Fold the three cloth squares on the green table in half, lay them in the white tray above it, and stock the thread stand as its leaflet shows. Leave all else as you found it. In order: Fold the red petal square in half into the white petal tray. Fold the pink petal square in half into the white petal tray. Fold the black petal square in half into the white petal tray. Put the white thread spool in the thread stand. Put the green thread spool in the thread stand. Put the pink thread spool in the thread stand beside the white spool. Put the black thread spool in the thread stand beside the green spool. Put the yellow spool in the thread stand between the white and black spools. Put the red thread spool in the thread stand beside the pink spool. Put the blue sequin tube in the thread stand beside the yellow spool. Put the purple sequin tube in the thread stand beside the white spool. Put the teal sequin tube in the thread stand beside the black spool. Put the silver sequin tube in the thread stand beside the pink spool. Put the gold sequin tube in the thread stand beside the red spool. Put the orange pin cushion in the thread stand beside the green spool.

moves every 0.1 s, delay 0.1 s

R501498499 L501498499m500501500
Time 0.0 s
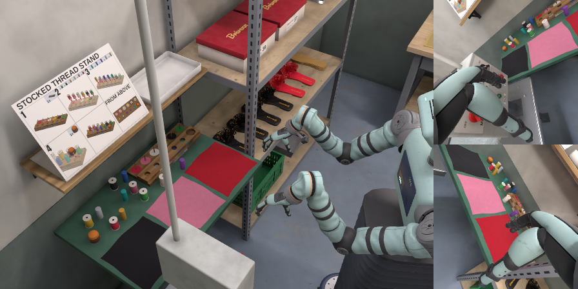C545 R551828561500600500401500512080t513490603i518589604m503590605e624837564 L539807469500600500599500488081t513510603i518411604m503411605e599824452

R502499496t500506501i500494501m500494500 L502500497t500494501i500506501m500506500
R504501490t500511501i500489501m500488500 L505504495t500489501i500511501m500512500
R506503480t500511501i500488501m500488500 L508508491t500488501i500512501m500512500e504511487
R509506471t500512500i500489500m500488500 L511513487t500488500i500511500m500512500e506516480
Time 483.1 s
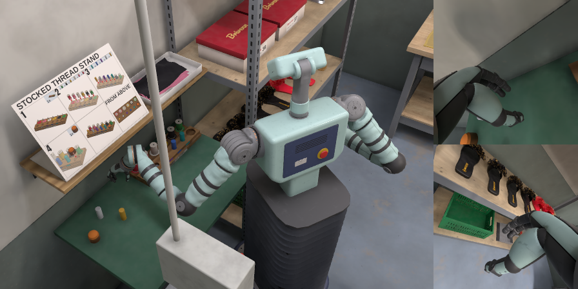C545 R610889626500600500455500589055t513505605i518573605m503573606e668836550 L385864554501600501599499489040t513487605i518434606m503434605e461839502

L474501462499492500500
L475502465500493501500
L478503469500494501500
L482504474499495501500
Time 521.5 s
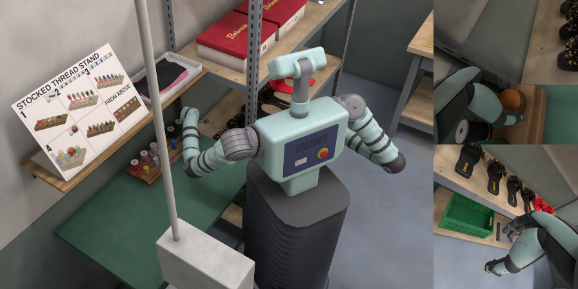C545 R610889626500600500455500589055t513505605i518573605m503573606e668836550 L457879648500600500524500403039t514486604i518434606m504434606e468843552

hold
hold
Lt499489498i500507499m500504499
L500498499t500496500i500502500m500501500
Lt500501500i500499500m500499500
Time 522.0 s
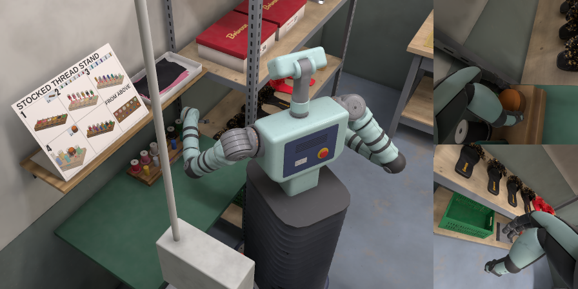C545 R610889626500600500455500589055t513505605i518573605m503573606e668836550 L457879648500600500524500403040t513486604i518434606m504434606e468843552

Lt500501500i500499500m500499500
Lt500502500i500498500m500498500
Lt500502500i500498500m500497500
Lt500506500i500495500m500495500
Li500495500
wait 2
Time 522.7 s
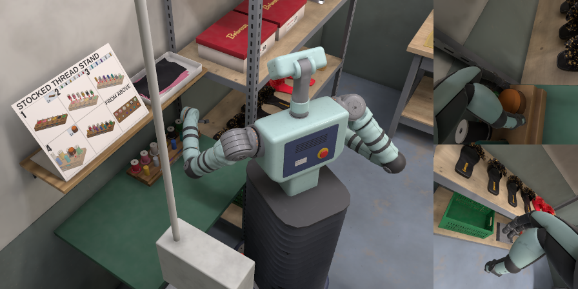C545 R610889626500600500455500589055t513505605i518573605m503573606e668836550 L457878648500600500524500403051t513492605i518429606m503428606e468843552

Lt499501500
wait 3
L500495499
L500491499
L500485499
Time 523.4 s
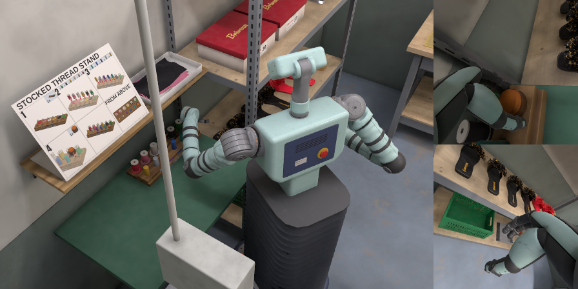C545 R610889626500600500455500589055t513505605i518573605m503573606e668836550 L457877648500600500524500403055t512495604i518427606m503427606e468843552

L500480499
L501478499
L501477498500499500500t500502500i500497500m500497500
L501479492500497500500
